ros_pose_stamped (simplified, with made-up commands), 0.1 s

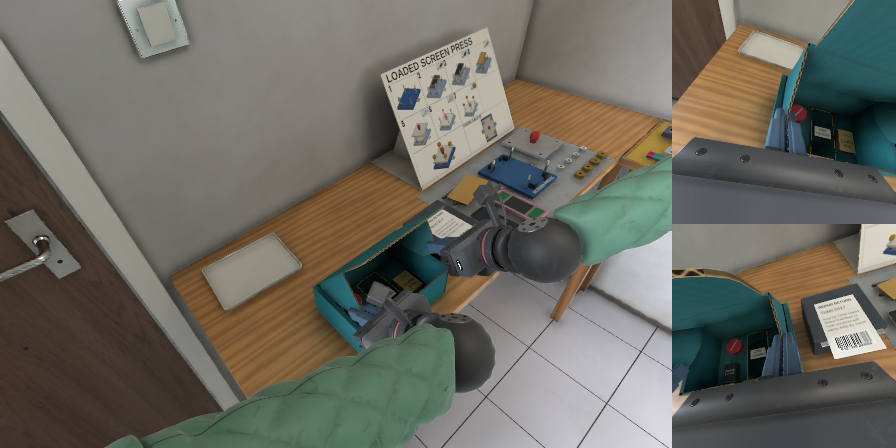R 808 -99 129, 80 14 -58, 16 -99 -2, 2. L 775 89 106, 83 17 -53, 21 -98 2, 2. Base. Camera 462 251 639, 67 -30 -68, -48 -87 -9
right_pose: {position: {x: 0.8078, y: -0.0986, z: 0.1288}, orientation: {x: -0.887, y: -0.066, z: -0.455, w: 0.047}}
right_gripper: {position: 0.0018}
left_pose: {position: {x: 0.7752, y: 0.0890, z: 0.1057}, orientation: {x: -0.869, y: -0.100, z: -0.483, w: 0.042}}
left_gripper: {position: 0.0022}
base: {forward: 0.0000, left: 0.0000, turn_left: 0.000}

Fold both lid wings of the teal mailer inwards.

right_pose: {position: {x: 0.8089, y: -0.0991, z: 0.1274}, orientation: {x: -0.889, y: -0.068, z: -0.452, w: 0.044}}
right_gripper: {position: 0.0159}
left_pose: {position: {x: 0.7753, y: 0.0890, z: 0.1059}, orientation: {x: -0.869, y: -0.101, z: -0.483, w: 0.044}}
left_gripper: {position: 0.0039}
base: {forward: -0.0001, left: 0.0000, turn_left: 0.000}
